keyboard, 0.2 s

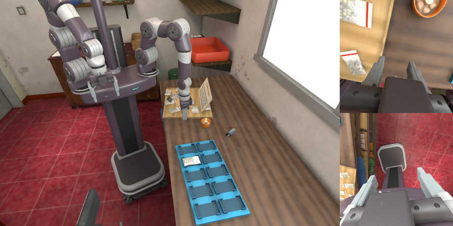R -321 461 748, 0 100 0, -90 0 -44, 94. L 59 721 912, 0 100 0, 5 0 -100, 54. Base. Camera 785, -3 61 79, 100 4 0

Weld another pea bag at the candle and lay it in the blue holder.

L> a1 w46 e1
